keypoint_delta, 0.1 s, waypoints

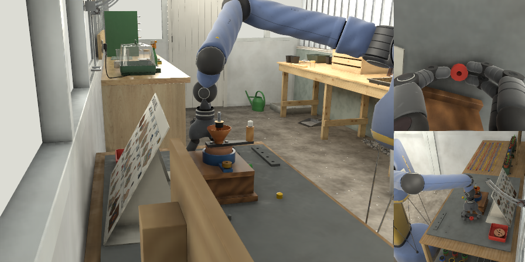R 25 473 1224, 0 100 0, 89 0 46, 29, tips 0 -29 159, 15 23 160, -15 23 160. Base. Camera 487, 0 27 96, 100 1 0

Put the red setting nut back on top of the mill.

R499501501507499501498499495t500502500i500496500m500496500 B500500500
